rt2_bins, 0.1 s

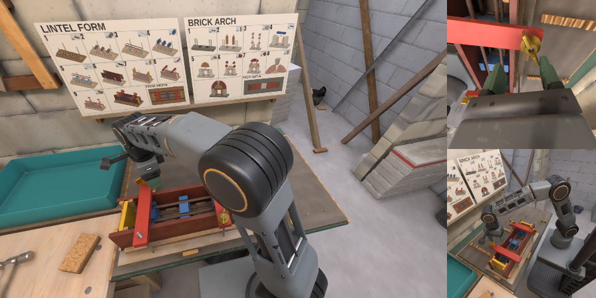R 419 296 210, 0 1 -100, 95 30 0, 61. Base. Head -12 44. Camera 21 149 677, 70 -15 -69, -21 -98 0

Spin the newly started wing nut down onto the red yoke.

0 118 130 127 128 128 128 89 128 128 128 128 128
